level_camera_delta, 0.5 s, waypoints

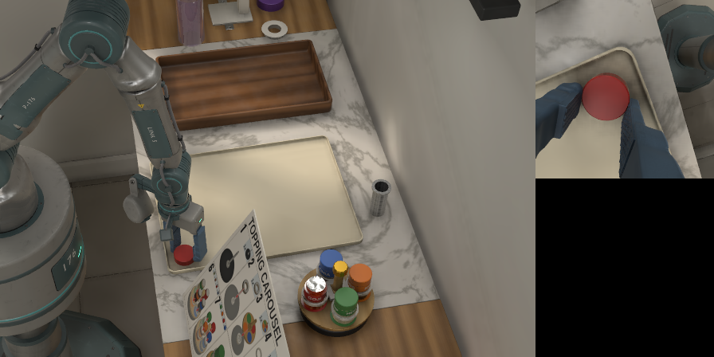R -158 1569 1139, 0 100 0, -89 0 45, 45. Base. Camera 1589, 2 76 65, 100 -3 0

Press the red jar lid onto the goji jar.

R500467500500500500490 B500500500
